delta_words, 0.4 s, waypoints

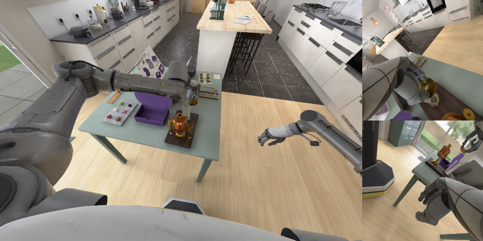R 502 643 344, 0 100 0, -98 0 18, 28, tips 15 28 134, 26 73 135, 7 73 135, -11 43 71. L 65 462 528, 0 100 0, -62 0 -78, 28, tips 15 -28 134, 26 -72 135, 7 -72 135, -11 -47 60. Base. Camera 734, 0 78 63, 100 0 0

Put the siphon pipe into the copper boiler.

R left 1 cw 1 close 1t500500501i500500500m500500500r500500500 L left 1 cw 1 close 15t499479494i498510496m500511496r500501500 B515395581
